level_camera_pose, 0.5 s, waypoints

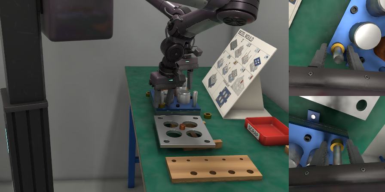R 80 434 1065, -10 98 17, -88 0 -48, 40. L 181 433 1243, 9 98 -17, -88 0 -47, 40. Base. Camera 488, 1 36 93, 100 -4 0
R520608516490598517412500452040 L545608561509598483412500453040 B500500500

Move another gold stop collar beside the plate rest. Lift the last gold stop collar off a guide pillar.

R520609516491598517412500452023 L545608561509598483412500453023
